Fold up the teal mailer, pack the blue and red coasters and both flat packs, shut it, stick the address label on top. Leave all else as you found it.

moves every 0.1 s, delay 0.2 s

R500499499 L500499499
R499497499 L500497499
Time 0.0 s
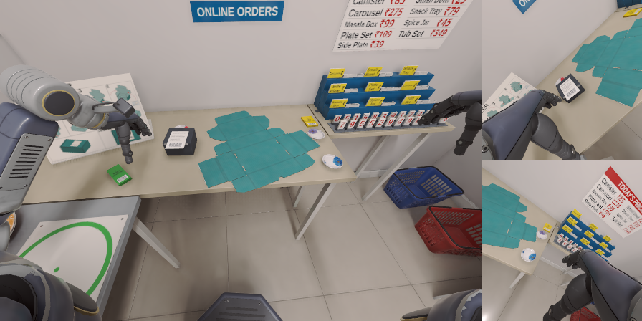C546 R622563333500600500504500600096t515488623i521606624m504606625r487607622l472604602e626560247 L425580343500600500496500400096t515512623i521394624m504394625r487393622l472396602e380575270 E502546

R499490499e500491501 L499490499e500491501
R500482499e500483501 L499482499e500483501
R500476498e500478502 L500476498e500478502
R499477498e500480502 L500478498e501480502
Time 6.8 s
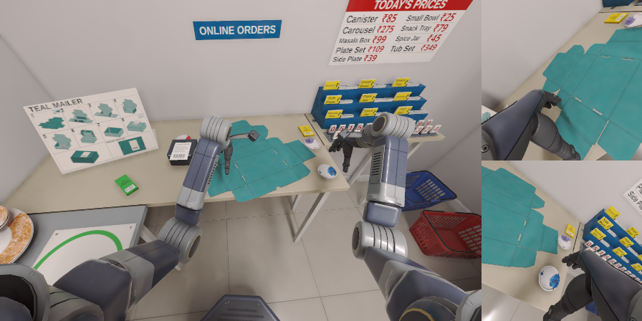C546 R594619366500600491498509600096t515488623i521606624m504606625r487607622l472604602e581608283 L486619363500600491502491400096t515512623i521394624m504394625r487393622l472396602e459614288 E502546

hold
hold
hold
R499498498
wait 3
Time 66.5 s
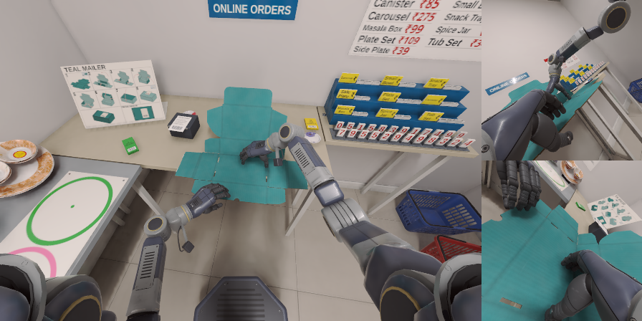C550 R514647370501599512403498523089t514494624i520598626m504598625r487599622l472599605e567609292 L482649328556569545446572456037t515479625i522428625m504427625r488427622l473425609e449628220 E500550

L501475508499500501500
Ri501500500 L501471508499500502500t498497499
Rt501503500 L502471512498500502500t497495499
L503474516497500503500
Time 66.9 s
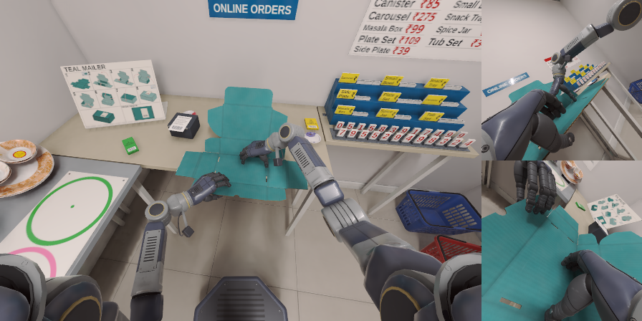C550 R514647370501599512403498523090t514493624i520598625m504598625r487599622l472599605e567609292 L483642335556570543445571457040t517483625i522428625m504427625r488427622l473425609e448630229 E500550

L504478521496500505500t497494499
Rt501503501 L504482525496500506500t498493499
R502518498 L504488528495500507500t498491499
L505495530495500507500t497490499
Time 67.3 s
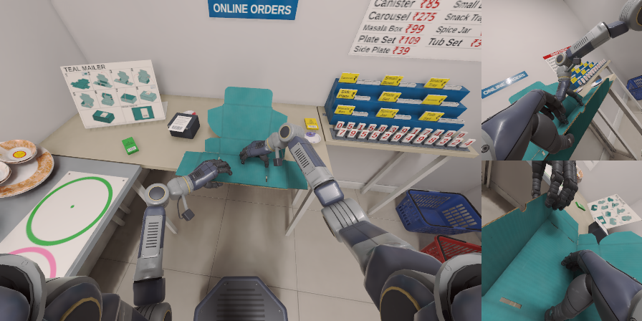C550 R514647370501599512403498523090t514493623i520598625m504598625r487599622l472599605e567609292 L484632342552576540441566453042t516484625i522428625m504427625r488427622l473425609e447631238 E500550

L506501530495500507500t497489498
L505506529495500507500t497489498
L504511525495500507500
L504516519496500506500
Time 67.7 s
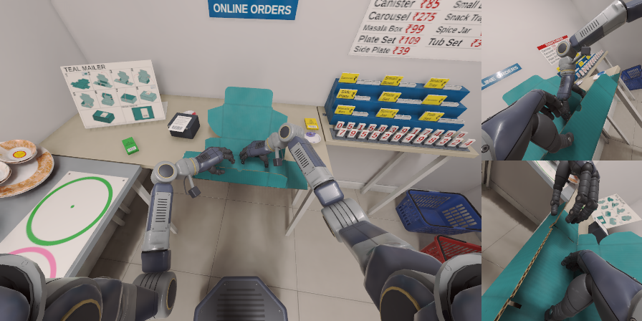C550 R514647370501599512403498523090t514493624i520598625m504598625r487599622l472599605e567609292 L486630354544583533434555448038t516480624i522428625m504427625r488427622l473425609e446630254 E500550

L503518513497500505500t496494499
L503518509497500505500t497496500
L503518507497500504500t497498500
L503518506t496500500
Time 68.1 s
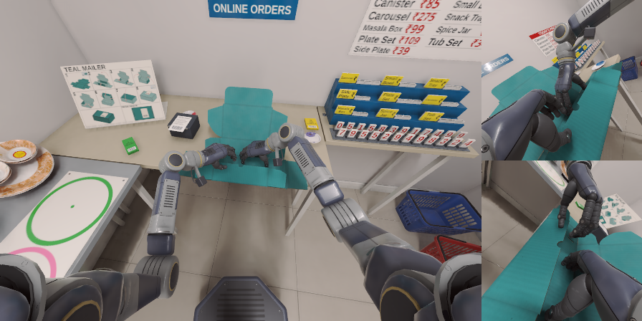C550 R514647370501599512403498523090t514493624i520598625m504598625r487599622l472599605e567609292 L487635361536589528430546445032t516474623i522428625m504427625r488427622l473425609e446627263 E500550

L503518505498501501500t496502501
Lt495504501
Lt496506502
Lt495508502
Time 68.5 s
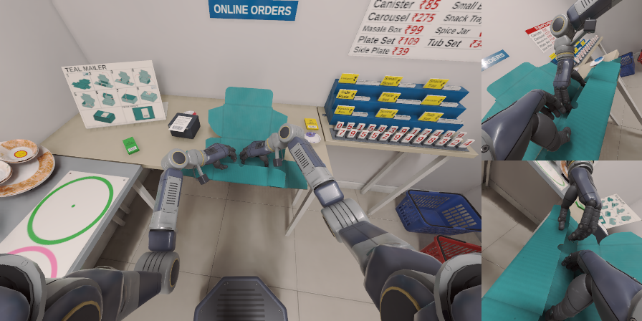C550 R514648371501599512403498523090t513493624i519598625m503598625r487599622l472599605e567609293 L487637363533591526429542444029t516471622i522428625m504427625r488427622l473425609e447627266 E500550

Lt495509502
Lt495510502
Lt495511502
L502507500501501498500t495512503
L499494495503501495500t495513503
L494479490504501493500t496513502
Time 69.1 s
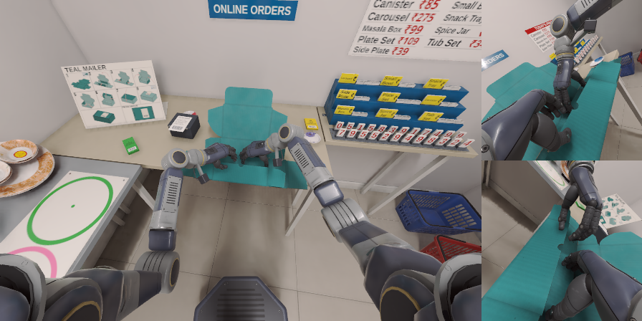C550 R514647371501599512403498523090t513493624i519598625m503598625r487599622l472599605e567609293 L487636363533591526429543444031t515473623i522428625m504427625r488427622l473425609e447627266 E500550

L489465486503502495500t498509500
L482464490501503499500t499509499i499495500m500495500r500495500l500495500
L472476501499503501500t500506499
L464489513497503503500t502500499i500496500
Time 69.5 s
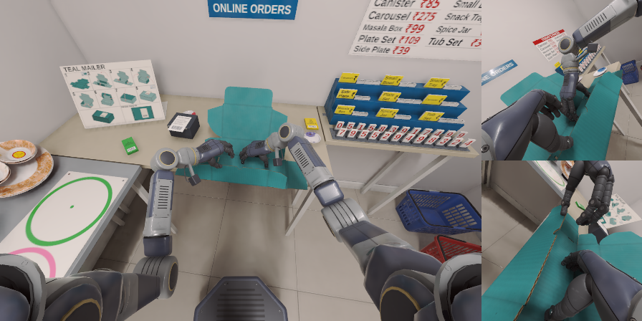C550 R514647370501599512403498523090t514493624i520598625m504598625r487599622l472599605e567609292 L484624357539587530431550448046t512488626i521427625m504427625r488427622l473425609e446628262 E500550

L459499521496503504500t503494499
L457503524497502504500t503493500
L456504525497502505500
L456504525496502505500
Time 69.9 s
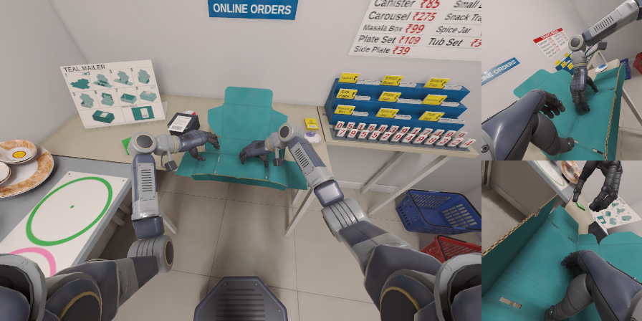C550 R514647370501599512403498523090t515493624i520598625m504598625r487599622l472599605e567609292 L467620363536590525426544449050t514487624i521422625m504422625r488422622l472420610e442623273 E500550

L456504525496501505500
L463511527497500505500
L476524530498497504500
L488533532499495502500
